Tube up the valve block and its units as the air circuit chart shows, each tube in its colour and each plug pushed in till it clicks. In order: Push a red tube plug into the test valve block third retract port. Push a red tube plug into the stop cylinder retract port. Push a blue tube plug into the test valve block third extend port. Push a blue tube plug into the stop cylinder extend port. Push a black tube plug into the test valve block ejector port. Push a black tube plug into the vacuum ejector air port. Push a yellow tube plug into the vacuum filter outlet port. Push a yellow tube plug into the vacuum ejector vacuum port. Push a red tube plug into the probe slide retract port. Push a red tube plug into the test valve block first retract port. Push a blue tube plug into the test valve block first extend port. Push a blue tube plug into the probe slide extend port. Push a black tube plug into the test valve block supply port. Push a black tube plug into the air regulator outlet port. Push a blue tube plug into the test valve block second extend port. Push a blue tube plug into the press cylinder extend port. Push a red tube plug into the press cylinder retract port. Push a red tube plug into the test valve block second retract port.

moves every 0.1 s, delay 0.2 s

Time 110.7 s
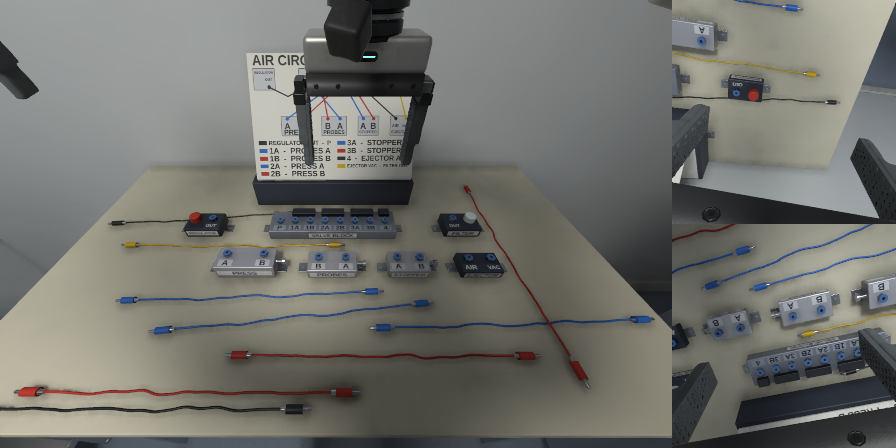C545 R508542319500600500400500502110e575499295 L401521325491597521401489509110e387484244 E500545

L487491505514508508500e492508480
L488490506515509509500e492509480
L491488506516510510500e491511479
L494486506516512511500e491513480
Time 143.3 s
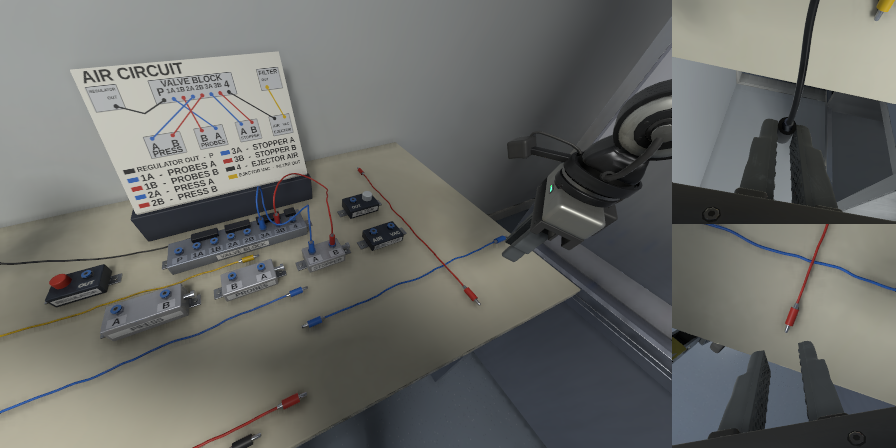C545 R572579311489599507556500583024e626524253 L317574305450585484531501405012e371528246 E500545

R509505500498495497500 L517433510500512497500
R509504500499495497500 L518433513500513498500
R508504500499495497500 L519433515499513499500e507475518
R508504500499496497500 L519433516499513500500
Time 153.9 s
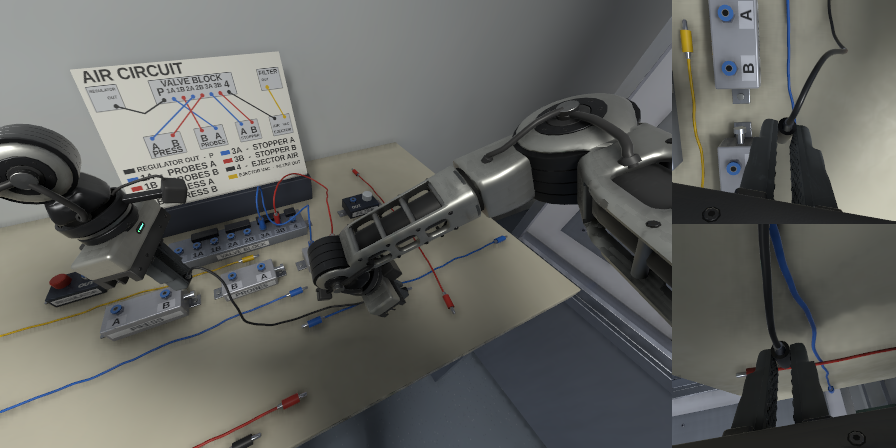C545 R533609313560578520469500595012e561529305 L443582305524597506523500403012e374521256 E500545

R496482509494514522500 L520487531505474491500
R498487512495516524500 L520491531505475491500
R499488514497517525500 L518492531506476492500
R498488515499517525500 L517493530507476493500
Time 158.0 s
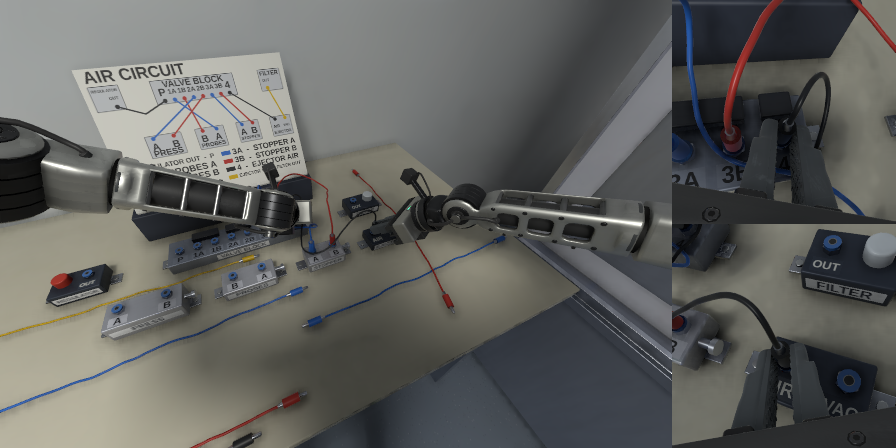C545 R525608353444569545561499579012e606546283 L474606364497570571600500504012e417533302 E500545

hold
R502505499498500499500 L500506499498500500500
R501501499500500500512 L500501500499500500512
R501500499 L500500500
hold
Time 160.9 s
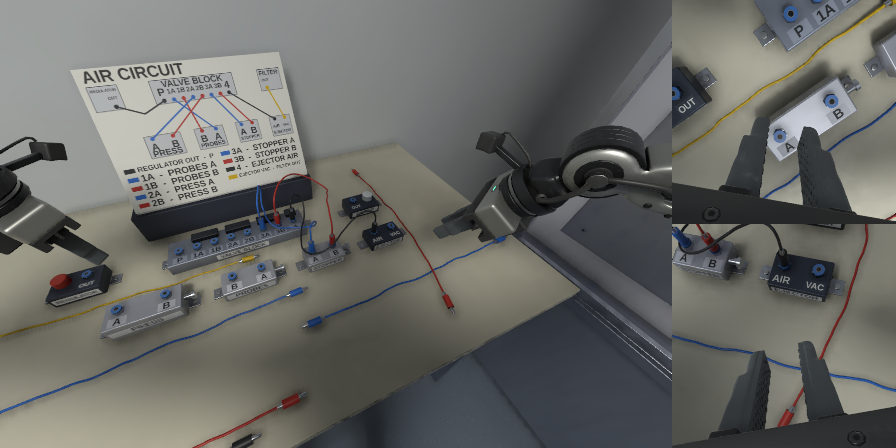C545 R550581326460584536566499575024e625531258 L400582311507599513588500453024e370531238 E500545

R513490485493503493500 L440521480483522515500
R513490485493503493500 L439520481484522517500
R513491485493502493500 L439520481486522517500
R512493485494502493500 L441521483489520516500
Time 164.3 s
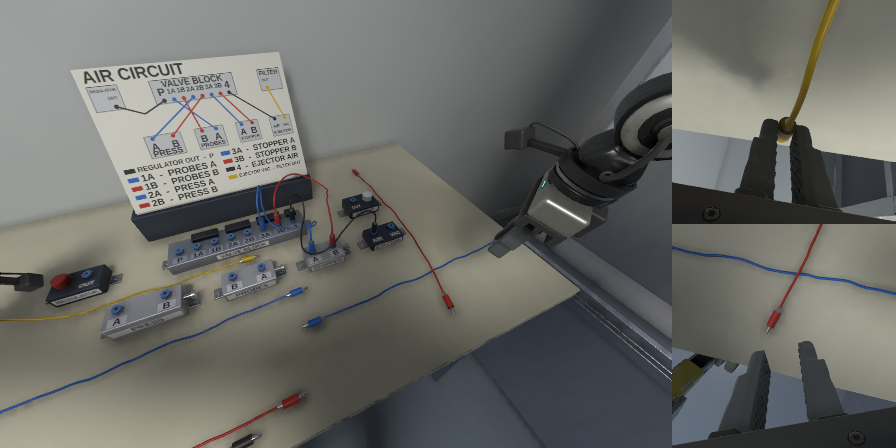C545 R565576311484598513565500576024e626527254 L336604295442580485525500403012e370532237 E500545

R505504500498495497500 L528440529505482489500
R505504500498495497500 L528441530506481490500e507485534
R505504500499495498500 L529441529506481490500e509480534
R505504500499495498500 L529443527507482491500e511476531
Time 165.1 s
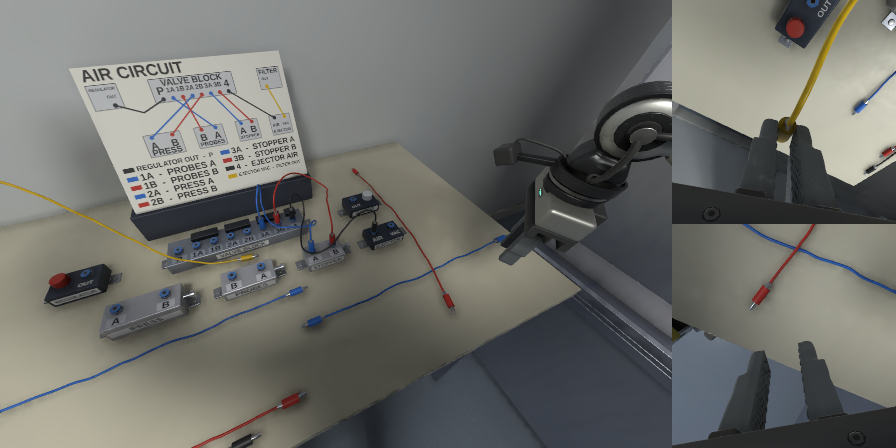C545 R570580310492600505550500587024e625528256 L361550318484597484570500429012e376516259 E500545

R504504500499496497500 L528439512515494488500e510468498
R504503499499496497500 L527435509518500485500e509473494
R504503499499496498500 L523435506520506483500e507479494
R503502500499496498500 L519439504521510481500e507482495
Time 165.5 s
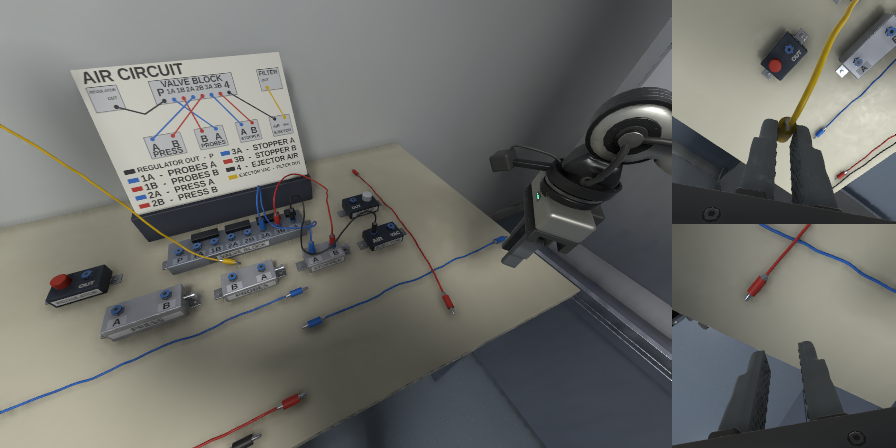C545 R572582310495600502545500589024e625528257 L372526323501600501578500437012e380502258 E500545

R503503501499497498500 L516443504520513481500e510482498
R503502501500498499500 L516444505519514480500e515478505
R503502500500498499500 L522445509519512479500e520474508
R503502500499498499500 L535448516519506479500e514482503
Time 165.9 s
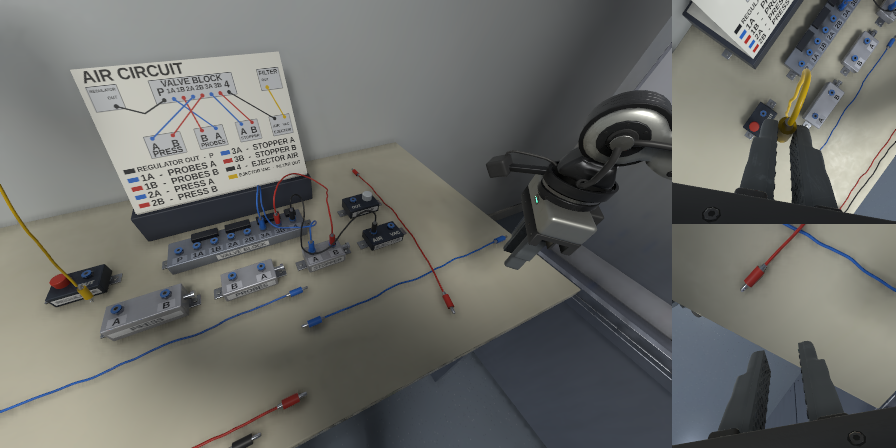C545 R574583311498600501540500592024e625528258 L381499325532591528566499425012e385493258 E500545

R502502500499498499500 L546454523517499480500
R501501500 L552469529512492485500
L554482532509487489500
L554488538508484491500
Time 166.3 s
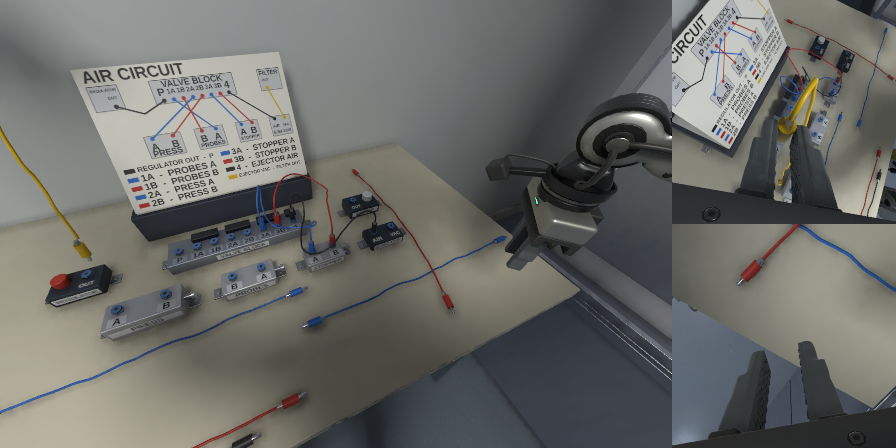C545 R575584311499600500538500593024e624528258 L395479331557570544561501421012e389488259 E500545

L552490543508483493500
L552491546508482494500
L552492545509482494500
L554493538509483495500e516489513
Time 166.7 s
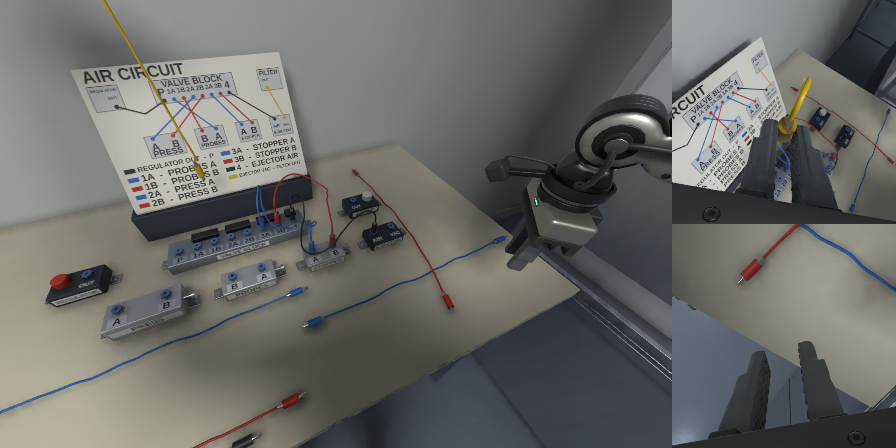C545 R575584310500600500538500593024e624528258 L421472350551554567579500439012e389487258 E500545

L558493529509484496500e520487514
L564496521506487498500e527482515
L568501514503493499500e535479516
L564510506497502502500
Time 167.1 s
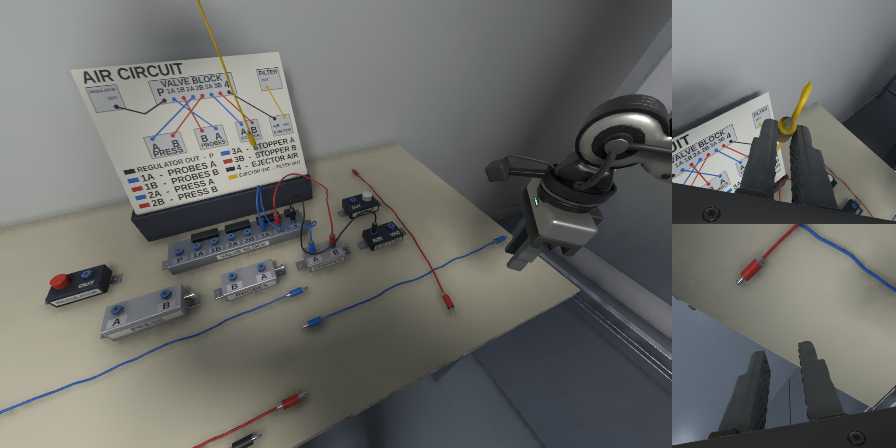C545 R575584310500600500538500593024e625528258 L446468364536542583592500460012e399480264 E500545

L556517497491511504500
L548521485487517506500
L544523473485520508500
L546523462485522510500
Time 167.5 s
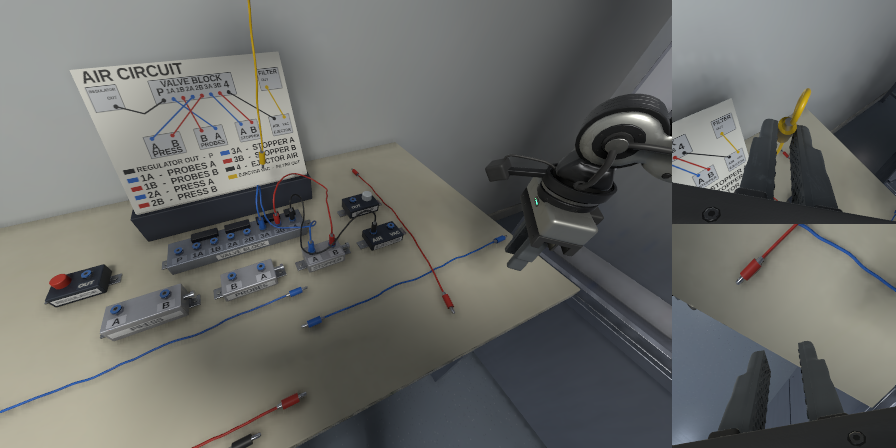C545 R575584310500600500538500593024e624528258 L473473365540550577589500454012e412476272 E500545

L549523454486523511500
L549523449488522512500
L548523447488522513500e524493505
L548523447489522514500e530492505
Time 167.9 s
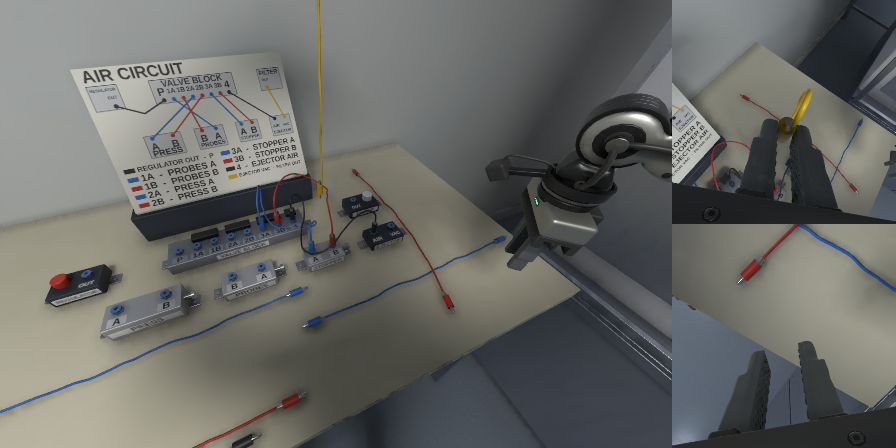C545 R575584310500600500538500593024e624528258 L491482350550569552572500430012e417476276 E500545

L547522449491522514500e535494507
L543522457492522515500e541497509
L538522467493521516500
L531524475495522517500
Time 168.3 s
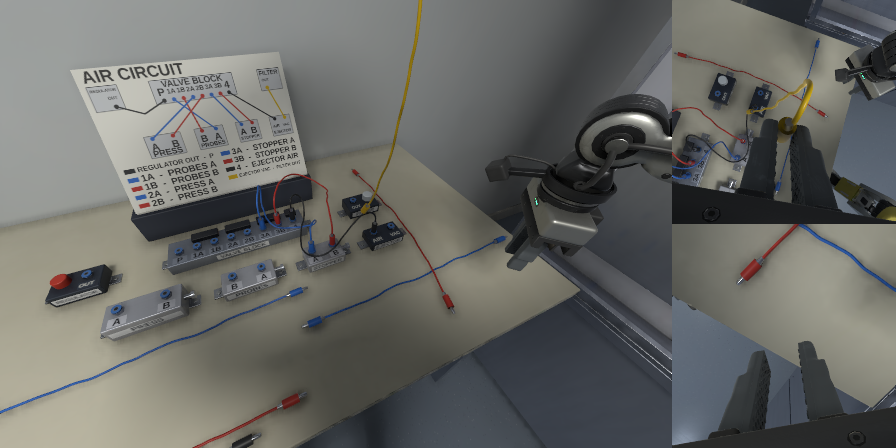C545 R575584310500600500538500593024e624528258 L514494324545587520541501409012e435473279 E500545

L521527478496521516500
L497530474498515512500
L474533468499509507500
L459531466499504503500
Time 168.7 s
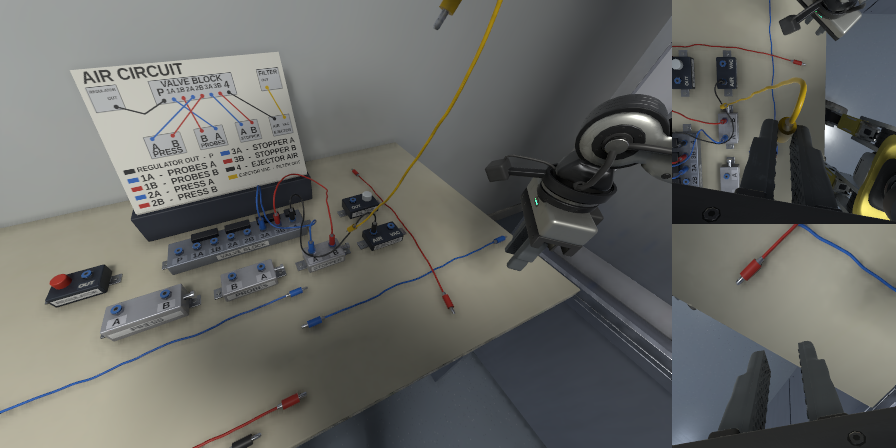C545 R575584310500600500538500593024e624528258 L525503313527596503512500401012e449475281 E500545

L455529468e445501490
L452529478e444506488
L447530488500500500500e445513490
L444531495e446520490
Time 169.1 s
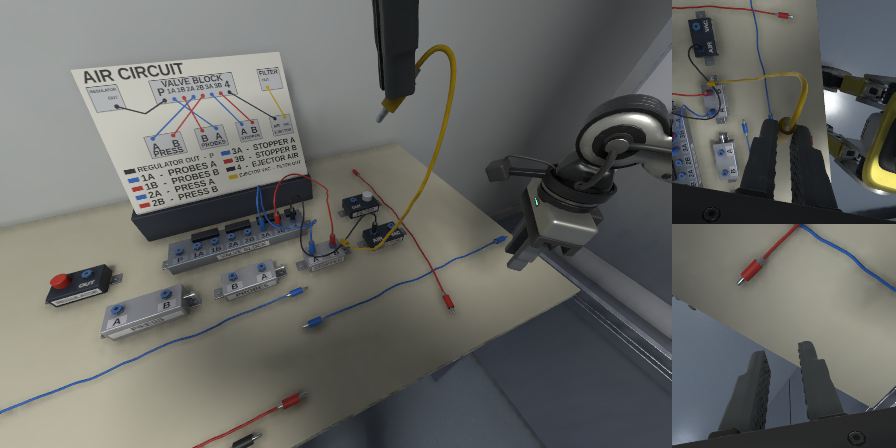C545 R575584310499600500538500593024e625528258 L510517299521598501504500400012e430475280 E500545

L444533498e449525488
L445536499499500501500e451529485
L444538499e453533481
L443540499500500502500
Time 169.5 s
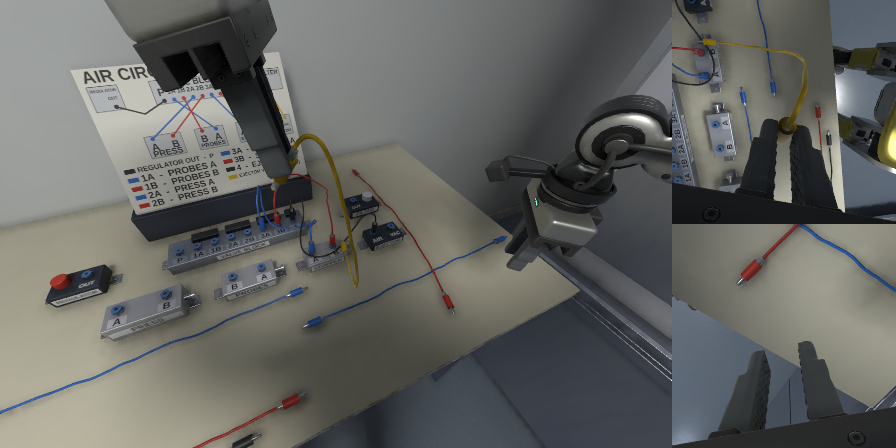C545 R575584310499600500538500593024e625528258 L483534296521598501504500400012e400487273 E500545

L442542499
L442543500
L442544500
L443544498500500502500
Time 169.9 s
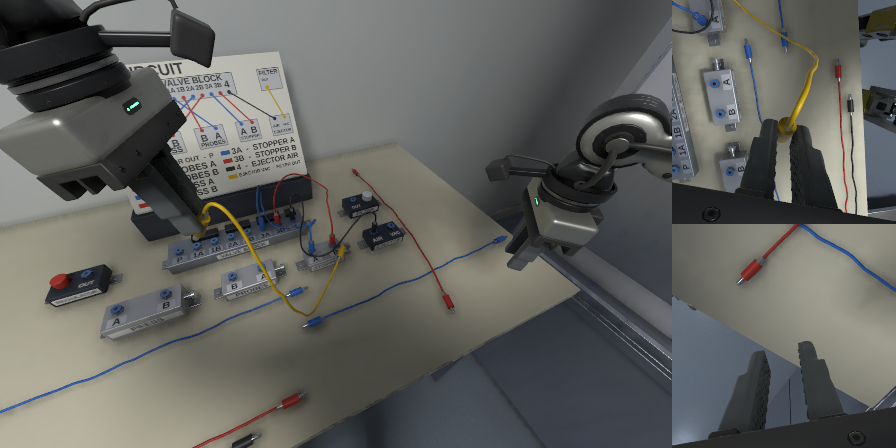C545 R575584310499600500538500593024e624528258 L457552296520598501504500400012e380506261 E500545

L446544496
L450542495500500502500
L455539496500499502500
L466535500
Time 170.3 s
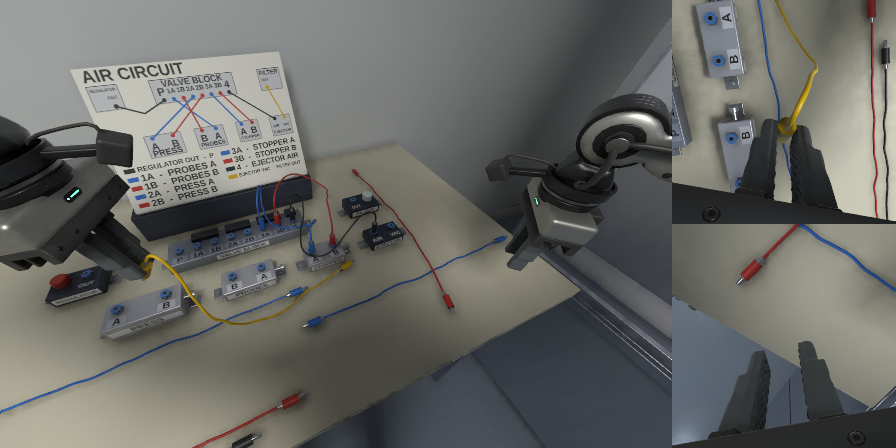C545 R575584311499600500538500593024e625528258 L436569295520598500503500400012e372522247 E500545

L479530504500500502500
L500522504
L518514501
L525508496
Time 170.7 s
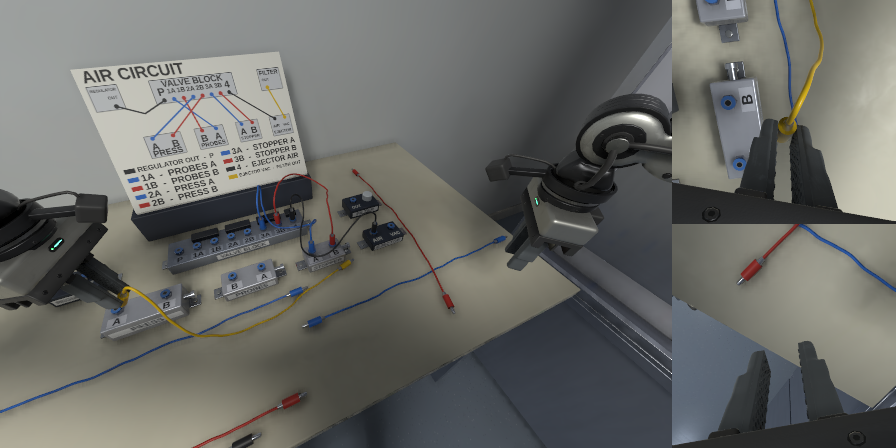C545 R575584311499600500538500593024e625528258 L421586295517598500504500400012e370531237 E500545

L523505492
L514503494
L505501498
hold
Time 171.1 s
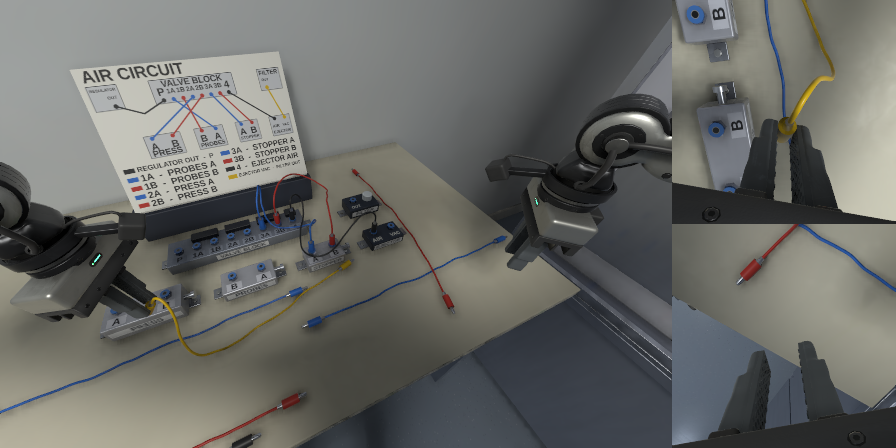C545 R575584310500600500538500593024e624528258 L431589293517599501504500400012e370529243 E500545

hold
hold
L501482500
L503463501500500499500
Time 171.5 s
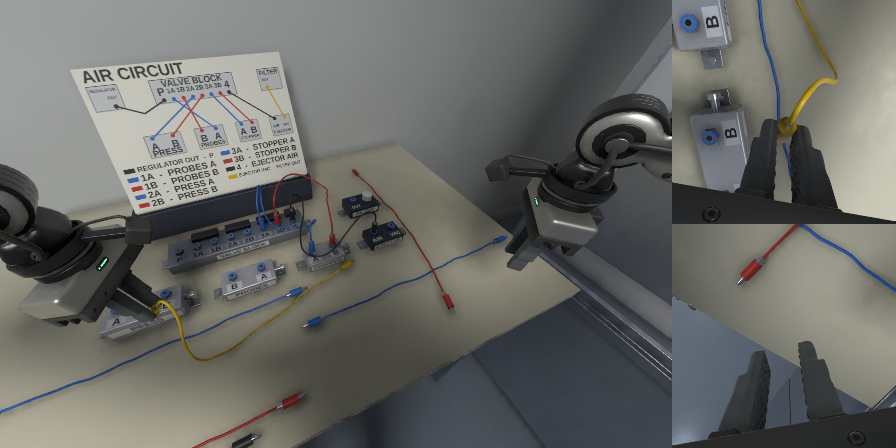C545 R575584310500600500538500593024e624528258 L431590293517599501504500400012e370529243 E500545

L509448505500500498500
L516440509500500497500e504475517
L524437511500500495500e509467524
L530436513500500494500e512465527
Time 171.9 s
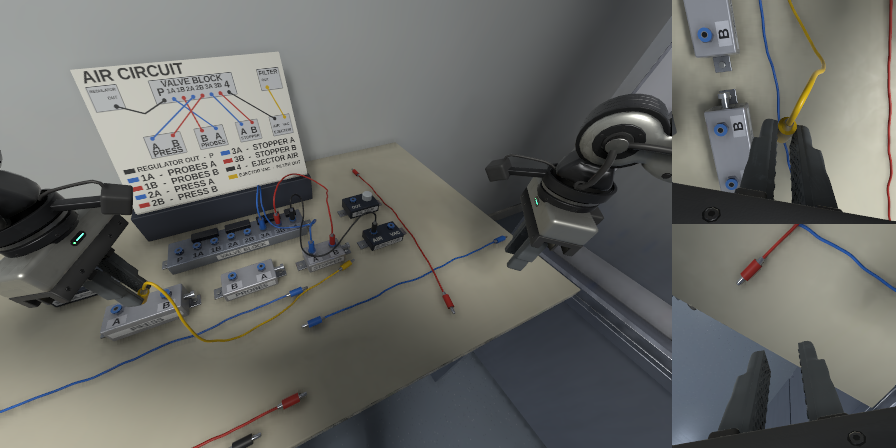C545 R575584311500600500538500593024e625528258 L434572294519598501504500400012e371523246 E500545

L532436515500500493500e516464528
L533436516500500493500
L533436516500500492500
L533436515500500492500
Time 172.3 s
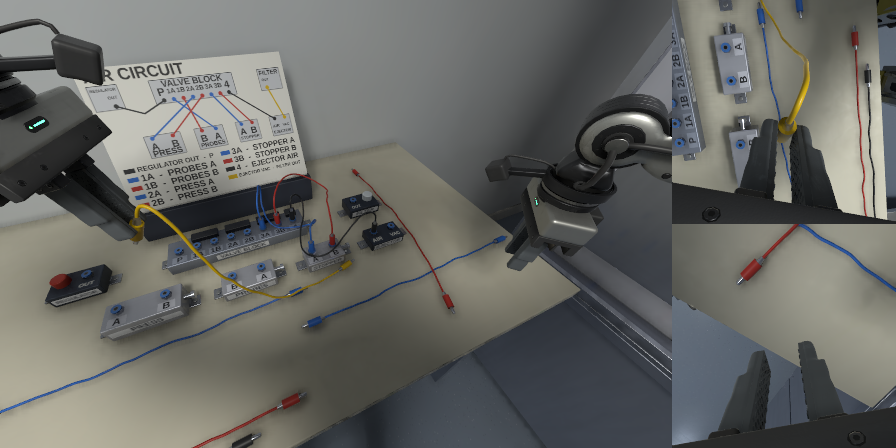C545 R575584311500600500538500593024e624528258 L447544300527596501504500400012e378507258 E500545

L533436515500500493500e528465520
L534436515501500493500e531464517
L535436512501500493500e534467515
L536437508500500493500e536469513
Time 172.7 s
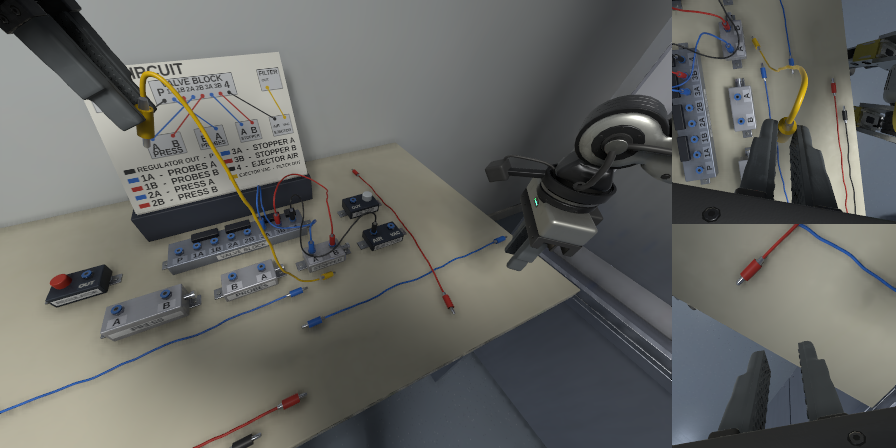C545 R575584310500600500538500593024e624528258 L461515306537593501504499400012e390492267 E500545

L540436502501500492500e539469510
L543437496501499493500e543469507
L547443494500499494500e549471505
L551452495500500496500e554474504
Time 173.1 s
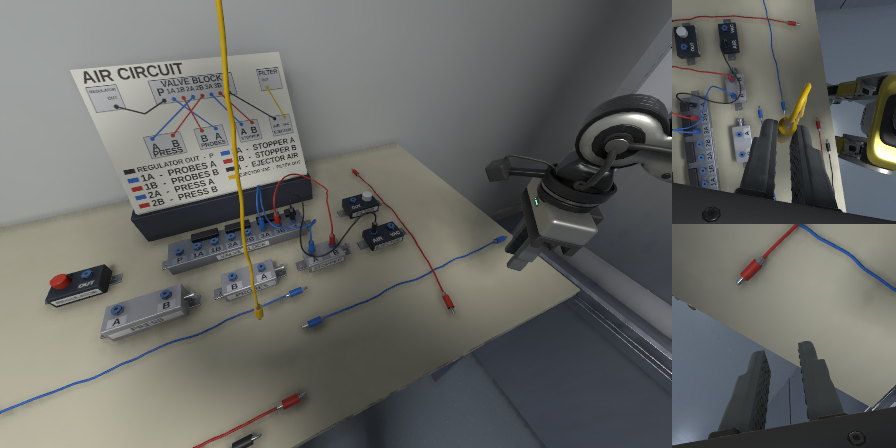C545 R575584310500600500538500593024e624528258 L478487308547588501503500400012e408478271 E500545

L551472497501500499500
L549493498501500502500
L547511498500499505500
L546524497499499507500
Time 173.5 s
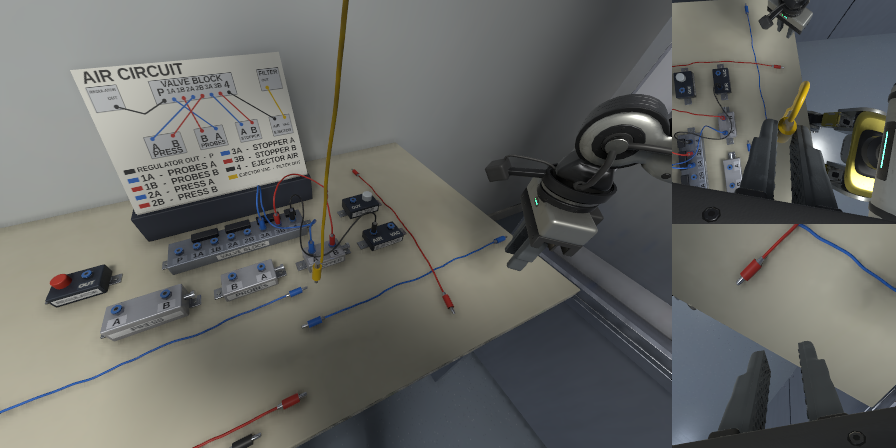C545 R575584311500600500538500593024e624528258 L499471305549587502503500400012e430469272 E500545

L545538497499500510500
L544548497500500512500e535502505
L537557498500500513500e530504505
L524561496499500512500e520506507
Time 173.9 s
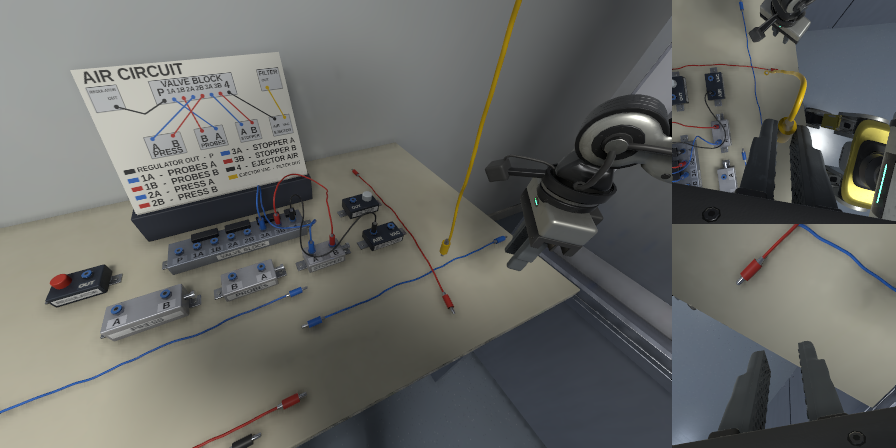C545 R575584310500600500538500593024e624528258 L520484303537593501504499400012e446469275 E500545

L496555492499500509500
L469545488500500505500
L452535487
L446530488
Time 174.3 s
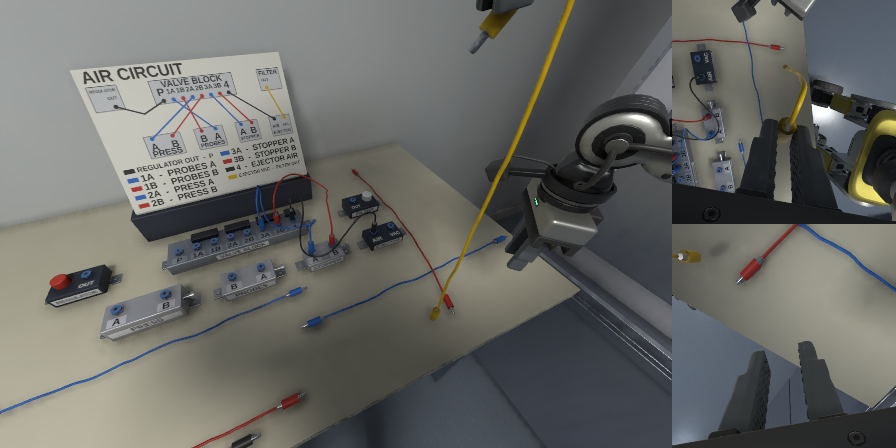C545 R575584310499600500538500593024e624528258 L526506301522598500504500400012e448471277 E500545

L445529492e444509492
L445530496e447513490
L444531498e449519490
L444533499
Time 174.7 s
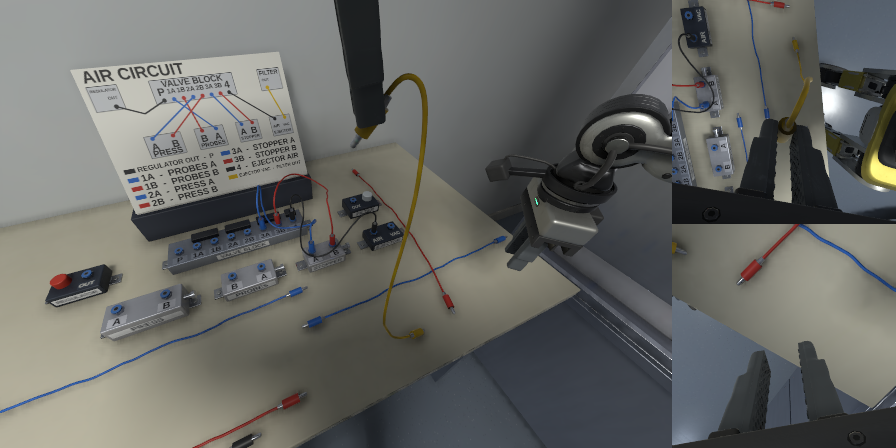C545 R575584310499600500538500593024e624528258 L501523297522598501504500400012e417475275 E500545

L444536498500500502500
L444539498
L443540499e455536478
L442542499e458540473
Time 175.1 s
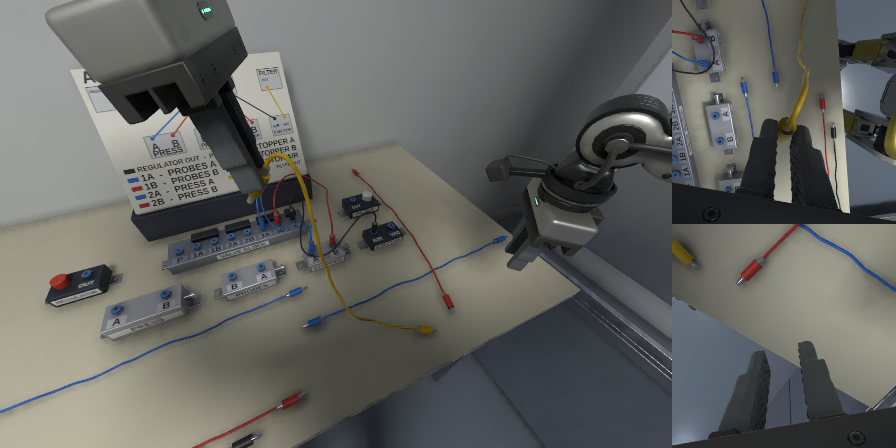C545 R575584310499600500538500593024e624528258 L476538296521598501504500400012e395489269 E500545

L442543499500500502500
L442544500
L444544498
L447543496500500502500
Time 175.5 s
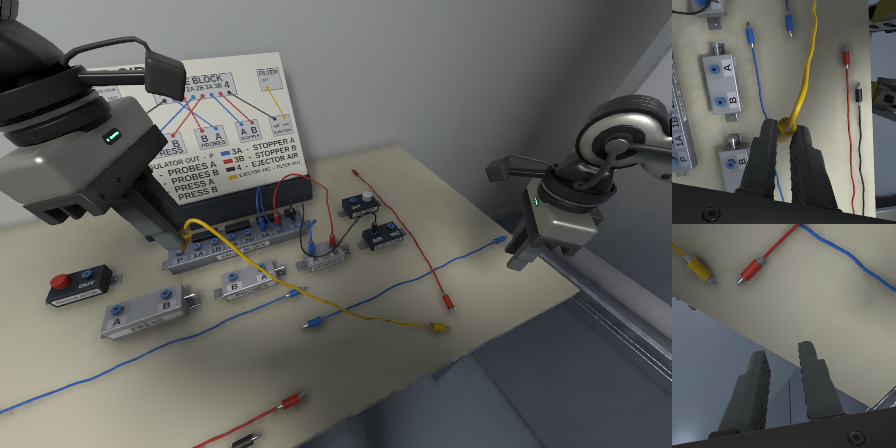C545 R575584310499600500538500593024e625528258 L451557296520598501504500400012e377510256 E500545

L450541495
L455539495499500502500
L467535500
L481530504500500502500
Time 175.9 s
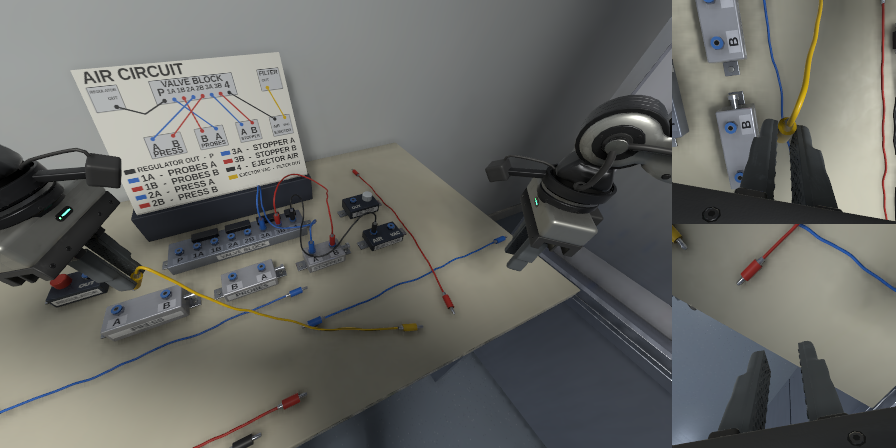C545 R575584310499600500538500593024e625528258 L431574295519598501504500400012e370526242 E500545

L501521504
L518513500
L525508495
L523505493
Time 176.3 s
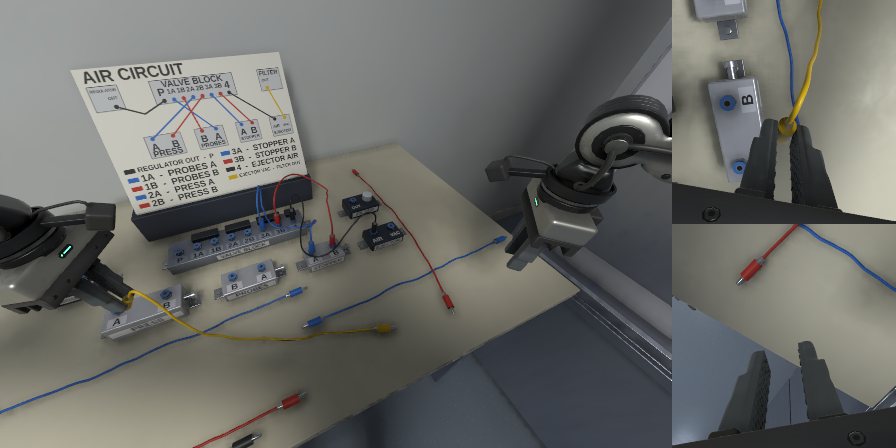C545 R575584310500600500538500593024e625528258 L423587295517598500504500400012e370531237 E500545

L513502495
L504500498
hold
hold
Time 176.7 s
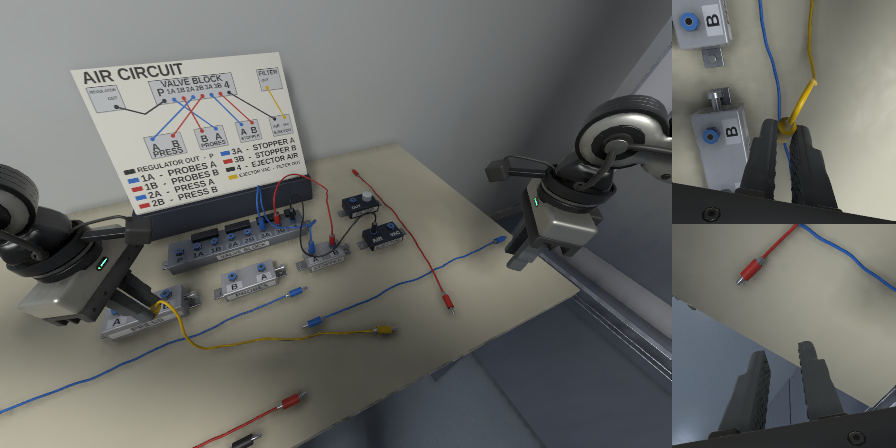C545 R575584310500600500538500593024e624528258 L431590293517599500504500400012e370528243 E500545

R486504496499497497500
R470507491498494494500
R456508487498493493500
R447509485498493493500e469496547
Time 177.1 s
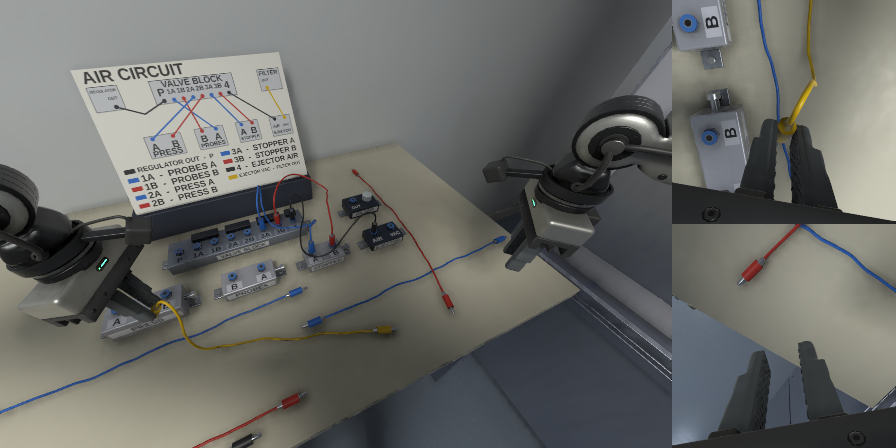C545 R570585309503600499535500594024e622528264 L431590293517599500504500400012e370528243 E500545

R444512483497490490500e455498556
R444514484497488487500e440502559
R445518484498485484500e427504556
R447521485498482482500e416508548
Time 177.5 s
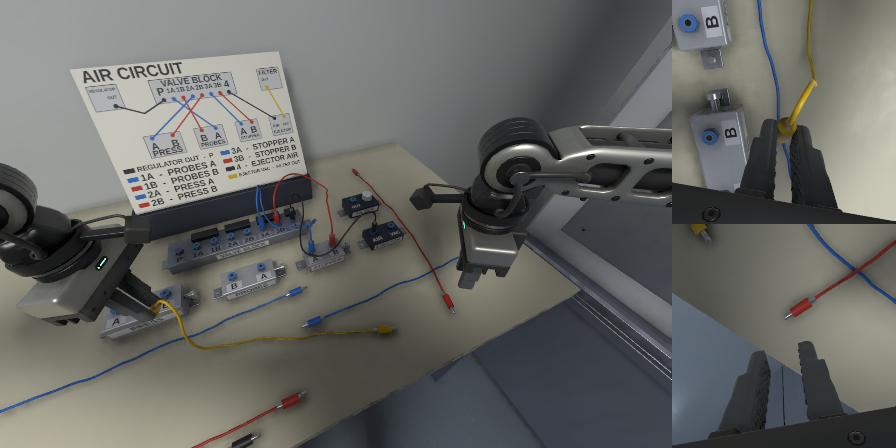C545 R547589303517598496521500598024e603528288 L431589293517599501504500400012e370528243 E500545

R451522487499483483500e413502535 Le499503499
R457521488500486486500e418495520
R467517491501490490500e437494509
R478512494501494494500e460499503
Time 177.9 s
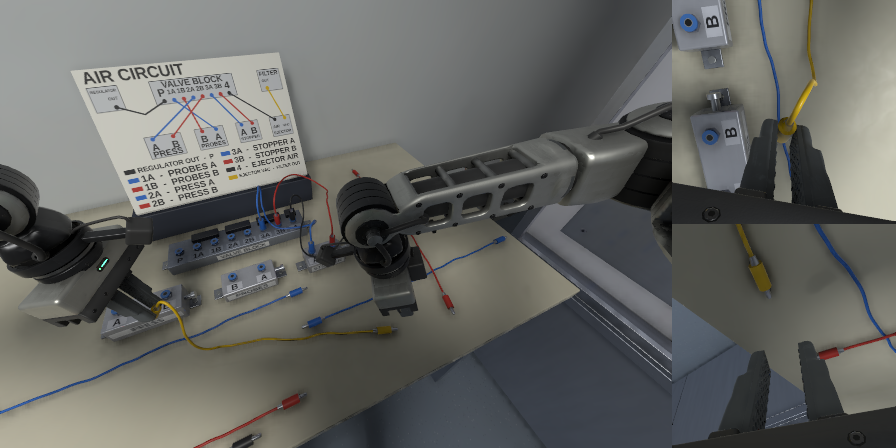C545 R527598298540591500500500600024e575529302 L431590293517599500504500400012e370528243 E500545

R489507497 Le499501500
hold
hold
hold
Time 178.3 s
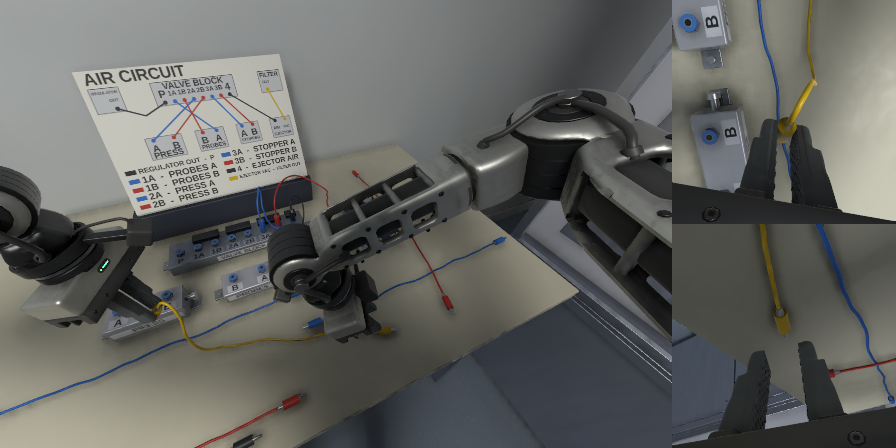C545 R517604295550586505490500599024e555530305 L431590293517599500504500400012e370529243 E500545

R506505501501500495500
R512510502501501489500
R514514502501501486500e480502499
R515517502501501486500e475500498
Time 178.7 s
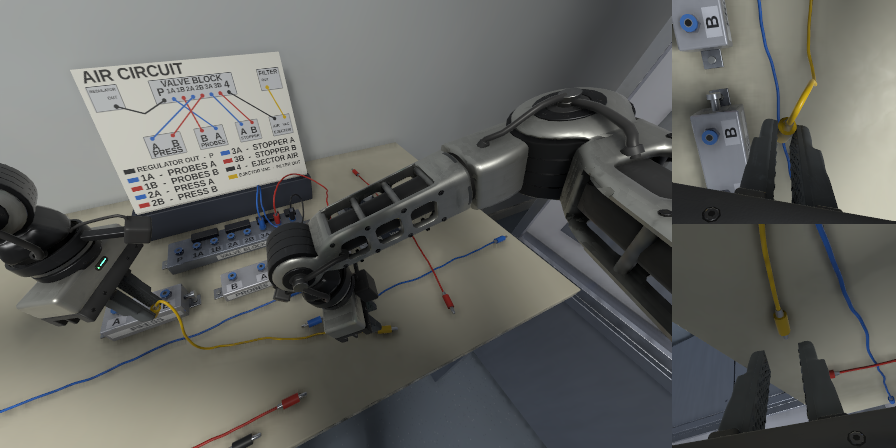C545 R519605295555584506490500599024e553531305 L431589293517599500504500400012e370529243 E500545

R510518502502501490500e479506497
R504519500501501494500 Le500500500
R501516500500500497500
R500512500
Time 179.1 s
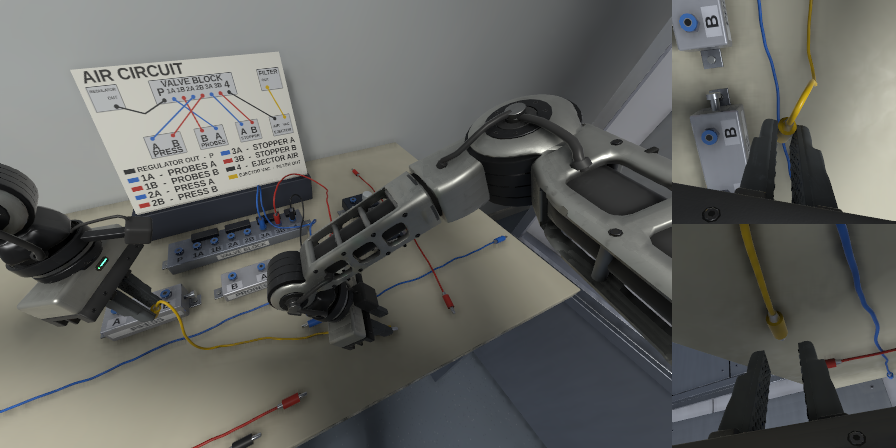C545 R524613296569572506492500600024e544534304 L431590293517599500504500400012e370529243 E500545

R500506500
hold
hold
R500500500500500500476
